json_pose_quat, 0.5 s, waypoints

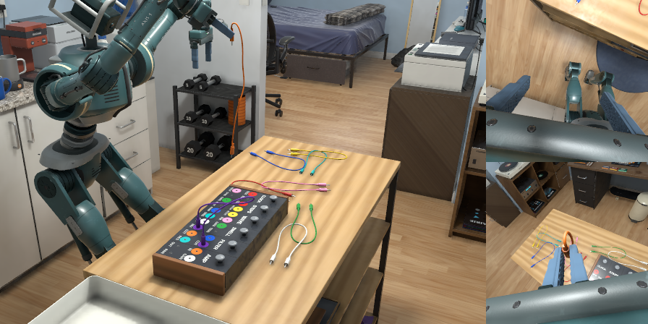R 582 -123 1338, 64 45 -62, 57 -82 -1, 10. L 331 251 1152, 0 0 -100, 0 -100 0, 110. Base. Camera 1133 -1560 1621, -30 86 -41, 94 33 1
{"right": {"position": [0.582, -0.123, 1.338], "rotation": [0.134, -0.858, -0.270, -0.416], "gripper": 0.010}, "left": {"position": [0.331, 0.251, 1.152], "rotation": [0.000, -1.000, -0.001, 0.000], "gripper": 0.110}, "base": [0.000, 0.000, 0.000]}

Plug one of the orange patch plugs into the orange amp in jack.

{"right": {"position": [0.581, -0.123, 1.339], "rotation": [0.132, -0.860, -0.265, -0.415], "gripper": 0.000}, "left": {"position": [0.331, 0.251, 1.153]}, "base": [-0.017, -0.057, -0.102]}
